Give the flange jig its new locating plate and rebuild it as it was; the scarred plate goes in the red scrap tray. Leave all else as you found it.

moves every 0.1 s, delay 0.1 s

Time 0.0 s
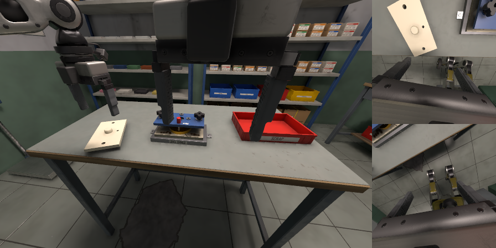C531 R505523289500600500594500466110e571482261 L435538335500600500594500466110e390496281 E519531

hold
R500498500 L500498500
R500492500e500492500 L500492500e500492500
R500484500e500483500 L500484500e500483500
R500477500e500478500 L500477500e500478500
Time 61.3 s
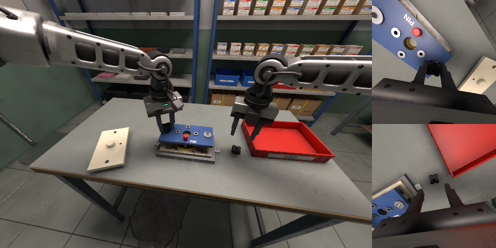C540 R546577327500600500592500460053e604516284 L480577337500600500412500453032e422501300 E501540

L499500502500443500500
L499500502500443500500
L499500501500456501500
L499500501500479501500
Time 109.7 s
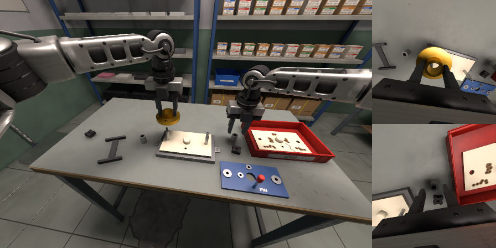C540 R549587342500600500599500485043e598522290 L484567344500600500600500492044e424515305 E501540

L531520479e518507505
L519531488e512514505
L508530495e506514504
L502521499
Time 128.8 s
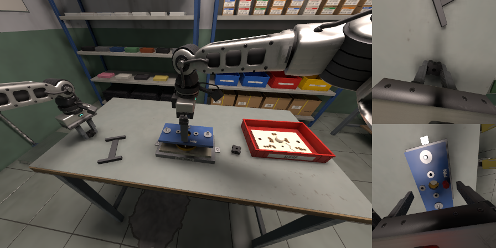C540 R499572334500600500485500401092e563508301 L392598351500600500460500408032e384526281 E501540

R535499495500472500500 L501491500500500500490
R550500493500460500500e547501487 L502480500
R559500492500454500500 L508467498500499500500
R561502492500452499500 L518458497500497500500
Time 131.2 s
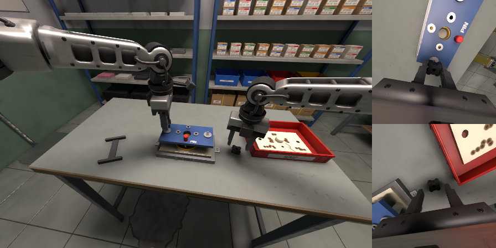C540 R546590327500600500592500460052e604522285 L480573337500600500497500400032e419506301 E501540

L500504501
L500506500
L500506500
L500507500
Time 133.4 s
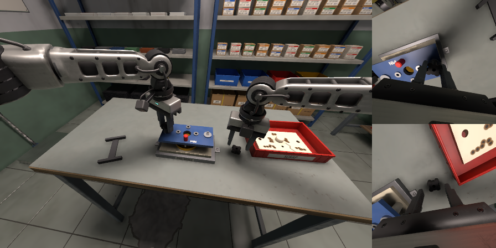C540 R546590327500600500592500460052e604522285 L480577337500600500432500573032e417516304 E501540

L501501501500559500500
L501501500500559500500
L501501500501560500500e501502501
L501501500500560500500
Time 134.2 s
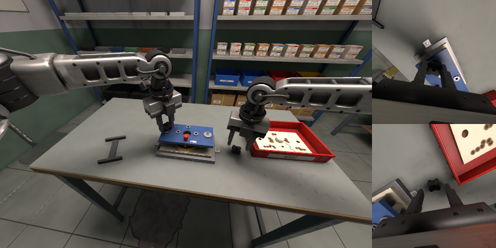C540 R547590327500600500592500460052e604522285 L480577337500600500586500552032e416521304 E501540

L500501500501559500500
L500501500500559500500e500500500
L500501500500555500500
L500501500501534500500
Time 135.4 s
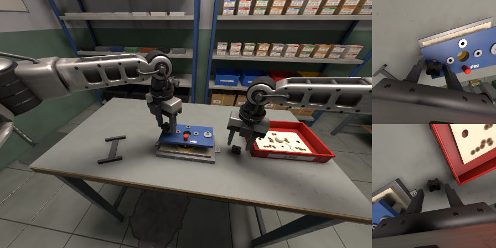C540 R546590327500600500592500460052e604522285 L480577337500600500579500439053e416523304 E501540

L500500500500476500500
L500500500500454500500
L500499500500445500500
L500499500500444500500
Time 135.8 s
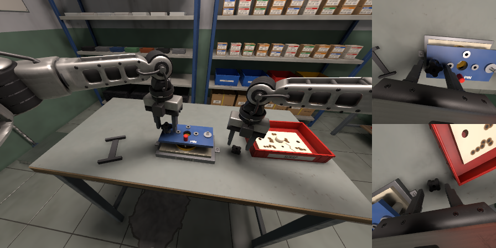C540 R546590327500600500592500460052e604522285 L480577337500600500598500481053e416522304 E501540

L500500500501444500500
L500500500501443500500e500494499
L500500500500443499500
L500500500500444499500
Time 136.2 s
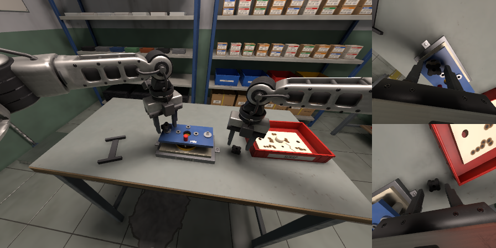C540 R546590327500600500592500460052e604522285 L480577337500600500579500561053e416521304 E501540

L500500500500443500500
L500499500500443500500e501493499
L500499500500444500500
L500500500500444500500
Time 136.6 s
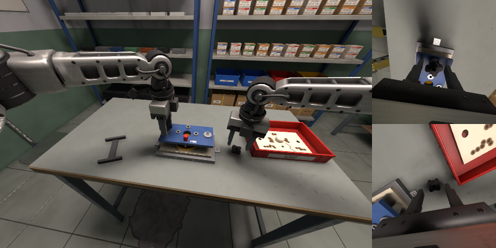C540 R546590327500600500592500460052e604522285 L480577337500600500505500600053e416519304 E501540

L500500500500443500500
L500500500500443500500
L500500500500443500500e501493499
L500500500500444500500
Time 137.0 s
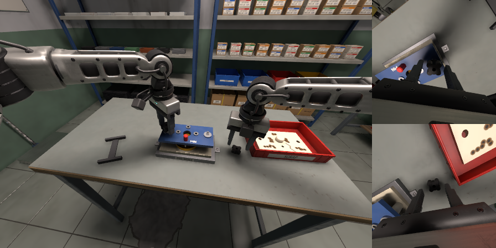C540 R546590327500600500592500460052e604522285 L480577337500600500421500561053e417516304 E501540

L500500500500444500500
L500500500501443500500
L500500500501443500500
L500500500500444500500e502491498
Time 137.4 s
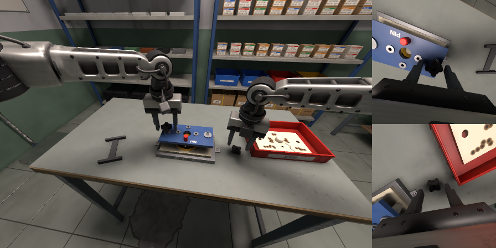C540 R547590327500600500592500460052e604522285 L480577337500600500400500491053e417514303 E501540

L500500500500444500500
L500499500500447500460
L500500500500467500460
L500500500500488500460
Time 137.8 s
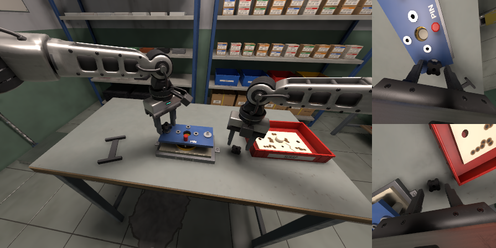C540 R546590327500600500592500460052e604522285 L480577337500600500436500423038e418511303 E501540

L500500500500498500490
L500500500500504500490
L500500500500524500490
L500500500500546500500
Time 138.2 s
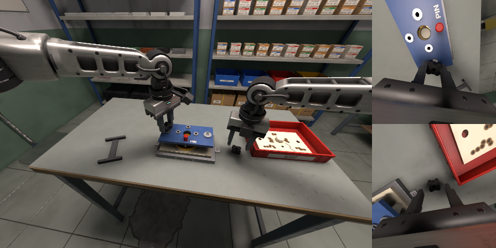C540 R546590327500600500592500460052e604522285 L480577337500600500434500425032e418511303 E501540

L500500500500555500500
L500500500500556500500
L500500500500557500500
L500500500500557500500e500504501
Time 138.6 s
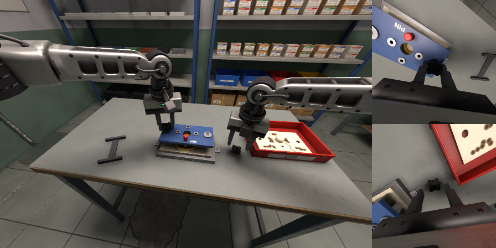C540 R546590327500600500592500460052e604522285 L480577337500600500400500496032e417514303 E501540

L500500500500557500500
L500500500500557500500
L500500500500556500500
L500500500500556501500
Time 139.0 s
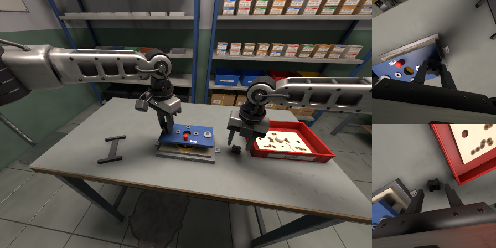C540 R546590327500600500592500460052e604522285 L480577337500600500432500573032e417516303 E501540

L500500500500557501500
L500500500500557501500e501502501
L500500500500557501500
L500500500500557501500
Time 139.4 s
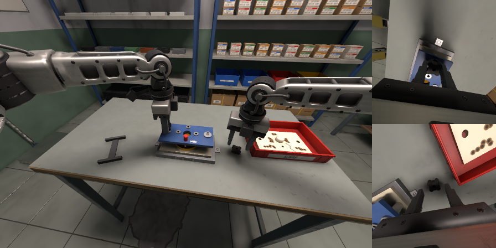C540 R546590327500600500592500460052e604522285 L480577337500600500511500599032e416519304 E501540

L500500500500557501500
L500500500500556501500
L500500500501556500500
L500500500501557500500e500500500
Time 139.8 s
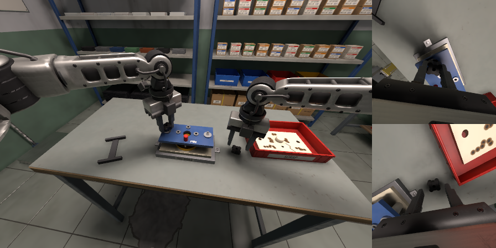C540 R547590327500600500592500460052e604522285 L480577337500600500582500557032e416521304 E501540

L500500500501557501500
L500500500501557500500
L500500500501557500500
L500500500501553500500
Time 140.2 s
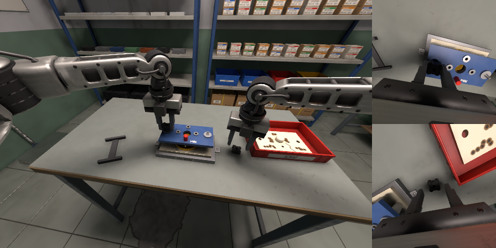C540 R546590327500600500592500460052e604522285 L480577337500600499597500475032e416522304 E501540

L500500500501533500500
hold
L500500500501502500500
hold
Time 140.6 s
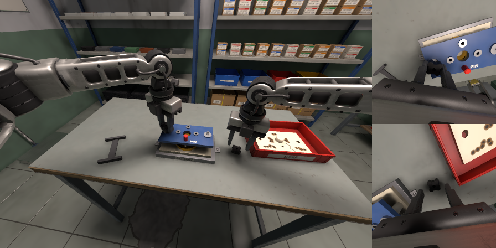C540 R546590327500600500592500460052e604522285 L480577337500600500580500439032e416523304 E501540

hold
L500500500501500500520
hold
hold
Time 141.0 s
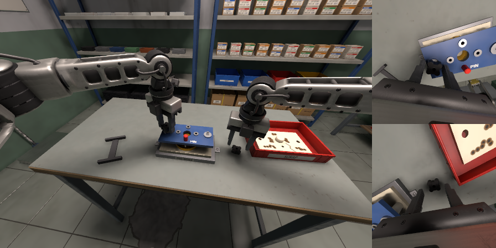C540 R546590327500600500592500460052e604522285 L480577337500600500579500439052e416523304 E501540

hold
L500500501500496500500
L500500500500476500500
L500500500500455500500
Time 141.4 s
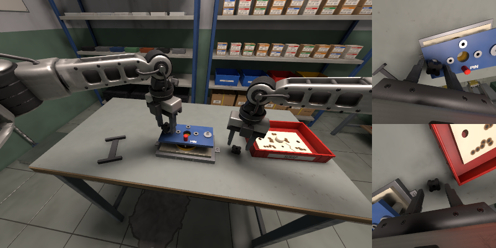C540 R546590327500600500592500460052e604522285 L480577337500600500583500445052e416523304 E501540

L500500500500445500500e500494499
L500500500500443500500
L500500500500443500500
L500500500500444499500
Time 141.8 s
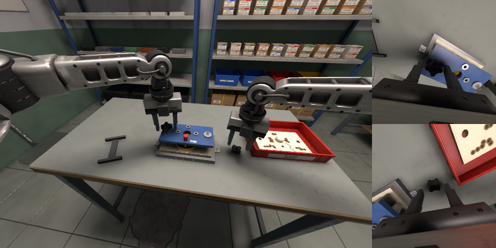C540 R546590327500600500592500460052e604522285 L480577337500600500594500533052e416521304 E501540

L500500500500444499500
L500500500500443500500e500494499
L500500500500443500500
L500500500500444500500
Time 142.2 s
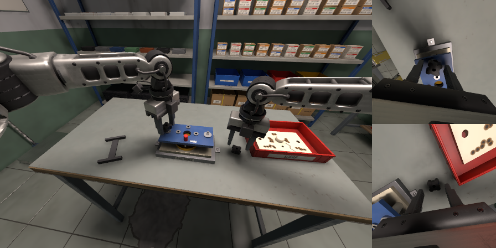C540 R546590327500600500592500460052e604522285 L480577337500600500537500593052e416519304 E501540

L500500500500444500500
L501500500500443500500
L501500500500443500500e501493499
L500500500500443500500
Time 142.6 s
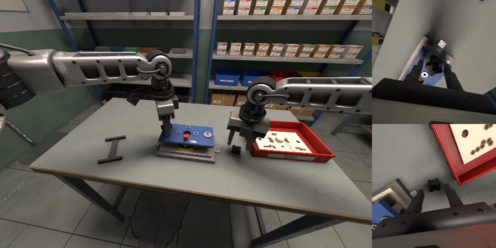C540 R546590327500600500592500460052e604522285 L480577337500600500463500593052e417518304 E501540

L500500500500444500500
L500500500500444500500
L499500500500443500500
L500500500501443500500e501491498
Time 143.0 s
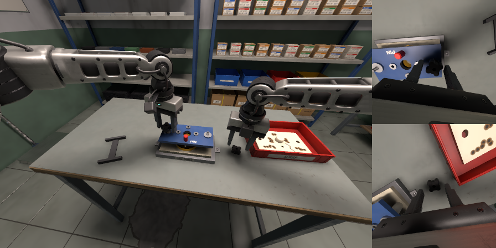C540 R546590327500600500592500460052e604522285 L480577337500600500406500533052e417516304 E501540

L500500500501444500500
L500500500500444500500
L500500500500443500500
L500500500500447500460
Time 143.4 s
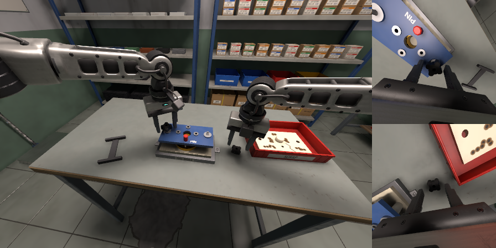C540 R546590327500600500592500460052e604522285 L480577337500600500419500442052e418512303 E501540

L500500500500467500460
L500500500500488500460
L500500500500498499490
L500500500500504499490
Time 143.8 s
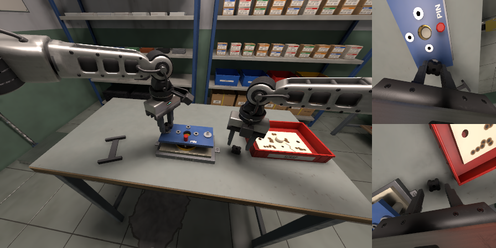C540 R546590327500600500592500460052e604522285 L480577337500600500440500420032e418511303 E501540

L500500500500524500490
L500500500500546500500e500503501
L500500500500555500500
L500500500500556500500
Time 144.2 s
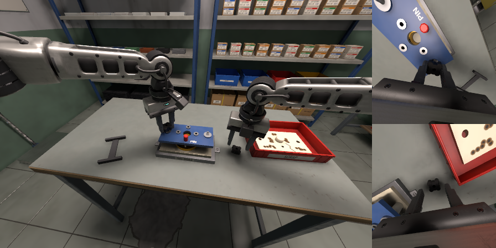C540 R546590327500600500592500460052e604522285 L480577337500600500410500456032e418512303 E501540

L500500500500557500500
L500500500500557500500
L500500500500557500500
L500500500500557500500
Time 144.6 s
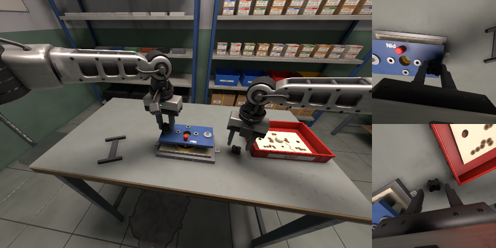C540 R546590327500600500592500460052e604522285 L480577337500600500408500538032e417516303 E501540

L500500500500557501500e501503501
L500500500500556501500
L500500500500556500500
L500500500500557501500
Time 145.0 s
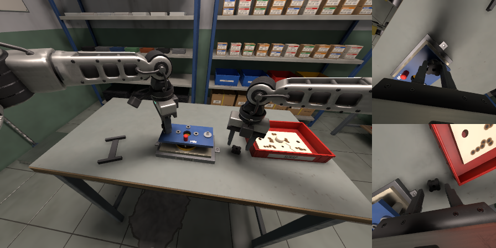C540 R546590327500600500592500460052e604522285 L480577337500600500468500595032e416518304 E501540

L500500500500557501500
L500500500500557500500
L500500500500557500500e500501500
L500500500500557500500
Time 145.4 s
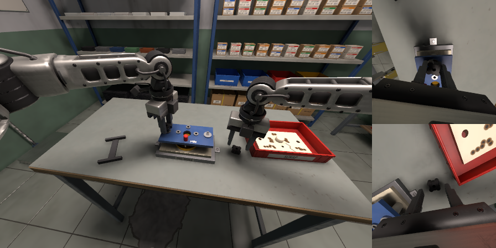C540 R546590327500600500592500460052e604522285 L480577337500600500551500586032e416520304 E501540

L500500500501556500500
L500500500501556500500
L500500500501557500500
L500500501501557500500
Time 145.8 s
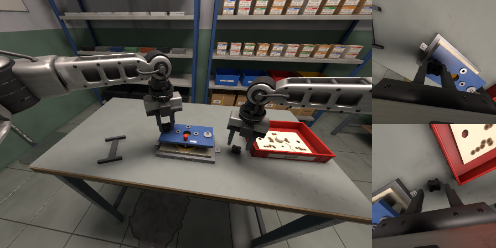C540 R546590327500600500592500460052e604522285 L480577337500600499598500518032e416522304 E501540

L500500501501557500500
L500500501501553500500e500499500
L500500500501533500500
hold
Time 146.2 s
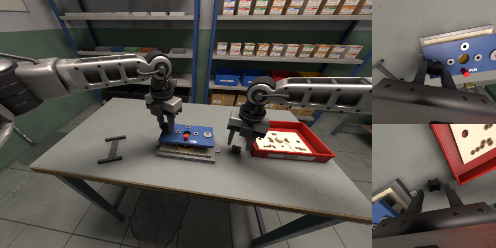C540 R546590327500600500592500460052e604522285 L480577337500600500582500443032e416523305 E501540

L500499500501502500500
hold
hold
L500499501501500500521
hold
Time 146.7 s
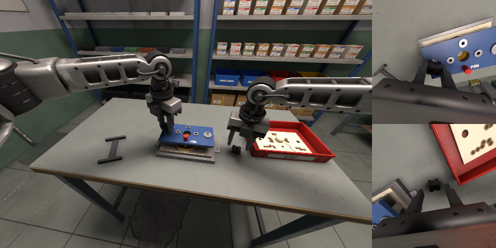C540 R546590327500600500592500460052e604522285 L480577337500600499579500439034e416523304 E501540

L500500500
hold
L500501500500496500500
L500500500500476500500
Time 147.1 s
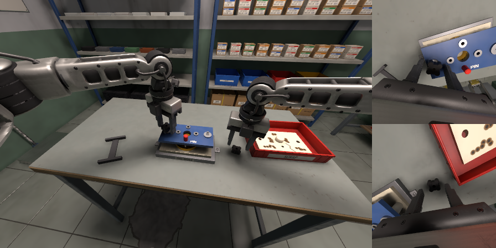C540 R546590327500600500592500460052e604522285 L480577337500600500579500439053e416523304 E501540

L500500500500455500500
L500500500500445500500
L500500500500444500500
L500500500500444499500
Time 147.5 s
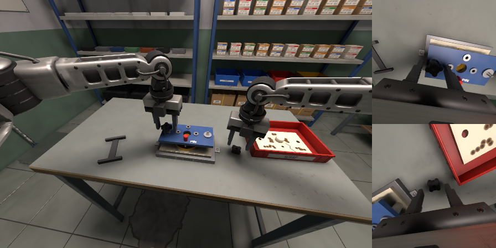C540 R546590327500600500592500460052e604522285 L480577337500600500600500491053e416522304 E501540

L500500500500443499500e500494499
L500500500500443500500
L501500500500443500500
L501500500500443500500
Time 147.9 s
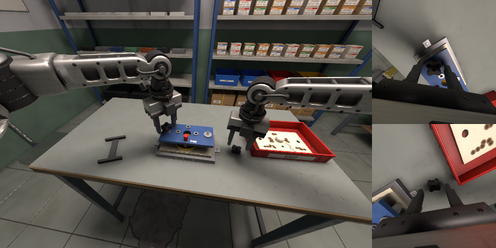C540 R546590327500600500592500460052e604522285 L480577337500600500572500569053e416520304 E501540

L500500500500444500500
L500500500500444500500
L500500500500443500500e500494499
L500500500501443500500
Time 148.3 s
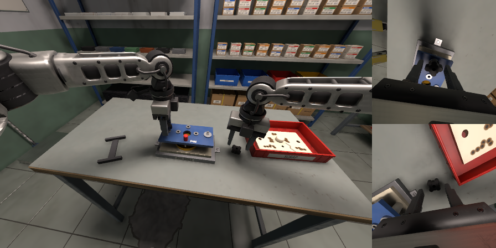C540 R546590327500600500592500460052e604522285 L480577337500600500495500600053e417519304 E501540

L500500500501444500500
L500500500500444499500
L500499500500443499500e501494499
L499500500500443500500
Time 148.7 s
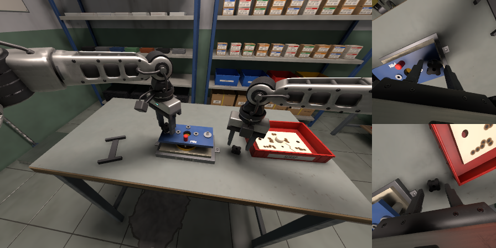C540 R547590327500600500592500460052e604522285 L480577337500600500421500562053e417517304 E501540

L500500500500444500500
L501500500500444500500e502493499
L500500500500443500500
L500500500500443500500
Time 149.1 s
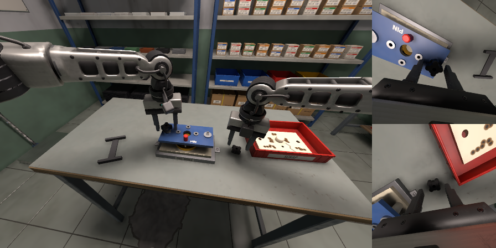C540 R546590327500600500592500460052e604522285 L480577337500600500402500481053e417514303 E501540

L500500499500447500460
L500500500500467500460
L500500500500489500466
hold
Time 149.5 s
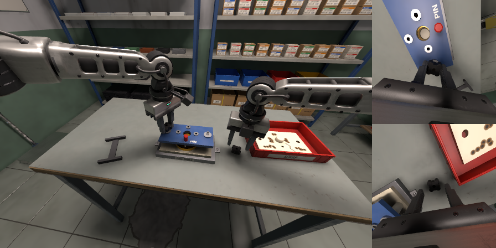C540 R546590327500600500592500460052e604522285 L480577337500600500439500421032e418512303 E501540

L500500501500504500500
L500500501500524500500e500500500
L500500501500545500500
L500500501500555500500
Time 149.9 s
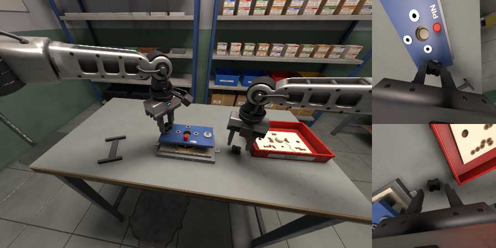C540 R546590327500600500592500460052e604522285 L480577337500600500422500437032e418513303 E501540

L500500501500557500500
L500500501500557500500
L500500501500558500500
L500500501500558500500
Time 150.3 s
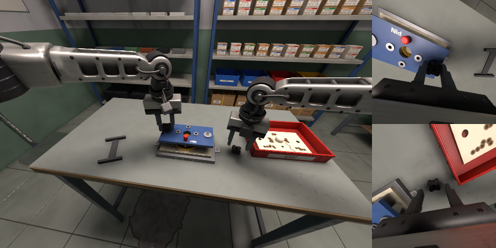C540 R546590327500600500592500460052e604522285 L480577337500600500400500506032e417515303 E501540

L500500501500557500500e500504501
L501500501500557500500
L501500501500558500500
L501500501500558501500
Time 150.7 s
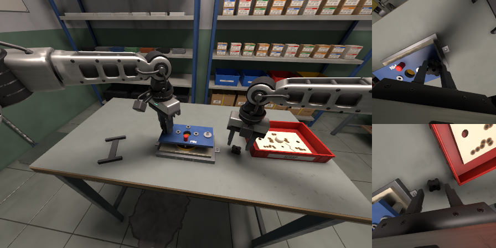C540 R546590327500600500592500460052e604522285 L480577337500600500439500579032e416517304 E501540

L501500501500558501500
L501500500500558500500e499503500
L501500500500557500500
L501500500500557500500
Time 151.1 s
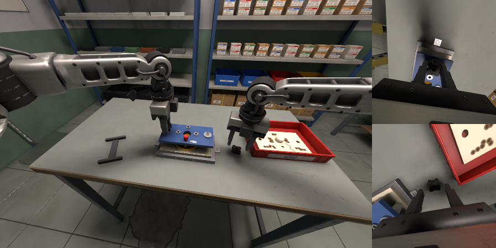C540 R547590327500600500592500460052e604522285 L480577337500600500521500598032e416520304 E501540

L501500500500557500500
L501500500500557500500
L501500500500557500500e500501500
L501500500500557500500
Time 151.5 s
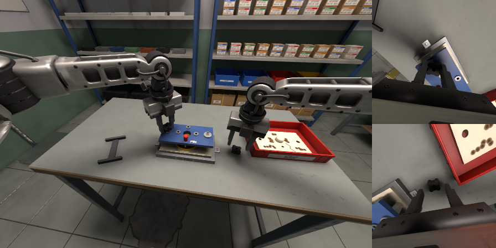C540 R546590327500600500592500460052e604522285 L480577337500600500588500548032e416522304 E501540

L500500500500557500500
L500500500500557500500
L500500500500553500500
L500500500500533500500
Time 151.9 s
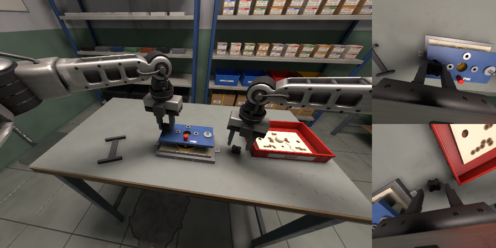C540 R546590327500600500592500460052e604522285 L480577337500600500594500465032e416523304 E501540

hold
hold
hold
L500500500500500500521
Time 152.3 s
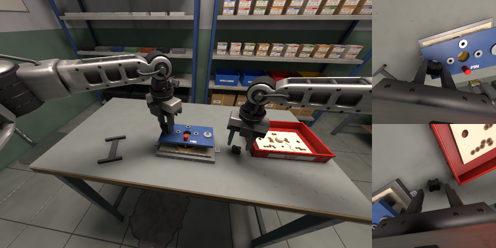C540 R546590327500600500592500460052e604522285 L480577337500600500579500439032e416524305 E501540

hold
hold
hold
L500500500500487500500
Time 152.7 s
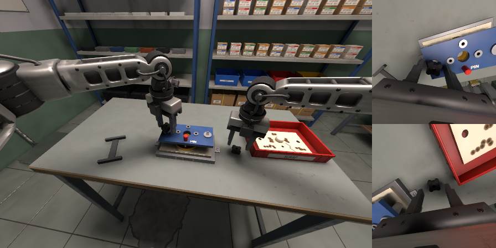C540 R546590327500600500592500460052e604522285 L480577337500600500579500439053e416524305 E501540

L500500500500465500500
L500500500500449500500e500493499
L500500500500444500500
L500499499500443500500
